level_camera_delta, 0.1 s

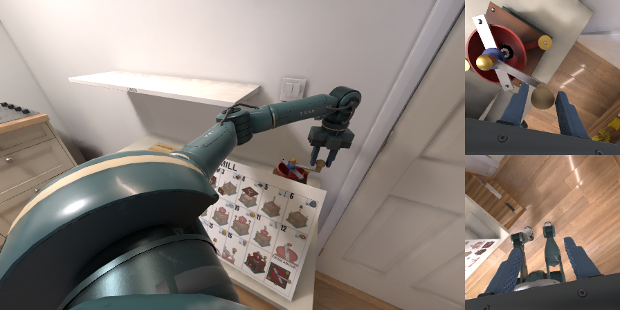R 382 140 -12, 0 100 0, 54 0 -84, 60. L 297 342 456, 0 100 -1, 99 0 -14, 39. Base. Head 57 34. Camera 558, 0 56 83, 100 0 0

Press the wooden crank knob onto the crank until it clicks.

L500485499 B500500500
